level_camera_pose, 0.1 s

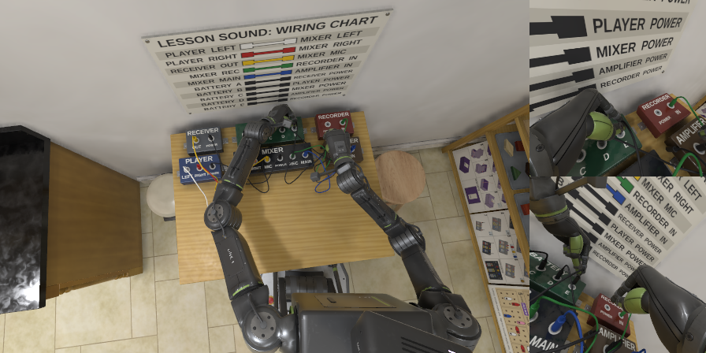R 216 989 357, -8 87 48, -11 -49 86, 0, tips 7 48 123, 18 45 124, 7 45 64, -11 43 57, -22 41 52. L 110 1032 435, 61 79 -4, -6 0 -100, 0, tips 15 -40 125, 16 -55 127, 7 -45 65, -10 -42 57, -22 -41 52. Base. Camera 1965, 0 98 21, 100 0 0
R554747339492587548489451586000t500500500i500500500m500500500r500500500l500500500 L527758359561579496494500400000t500500500i500500500m500500500r500500500l500500500 B500500500

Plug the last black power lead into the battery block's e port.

Rt508503499i500498499m500499505r500498504l501499503 Lt501491497i502513496
